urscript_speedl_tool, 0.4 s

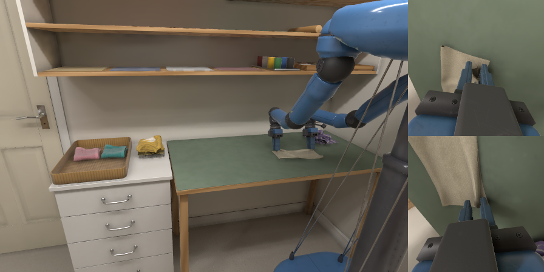R 704 593 1368, 7 93 -35, -14 36 92, 20. L 467 590 1330, 7 95 -32, -13 33 94, 20. Base. Camera 620, 1 36 93, 100 -2 0

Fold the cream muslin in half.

speedl(in_tool([-0.001, 0.014, -0.008, -0.27, 0.03, 0.00]), a=5) # right
rq_move(199) # right
speedl(in_tool([-0.001, 0.017, -0.008, -0.23, 0.03, -0.01]), a=5) # left
rq_move(202) # left
set_base([0.000, 0.000, 0.000])
